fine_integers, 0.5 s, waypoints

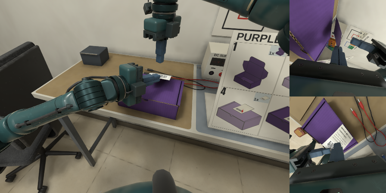R 528 8 175, 0 1 -100, 77 -64 -1, 0. L 472 17 133, 70 -69 -17, 21 -3 98, 0. Base. Head 7 41. Camera 113 10 366, 75 9 -66, 12 -99 0
52836,773,17472,-28401,-13275,26,0,47167,1747,13294,15865,7781,4885,21,0,0,0,1188,7199

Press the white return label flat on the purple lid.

52945,743,17150,-28443,-13248,-54,94,46939,1553,13115,15886,7764,4860,10,-37,1,1,1181,7191
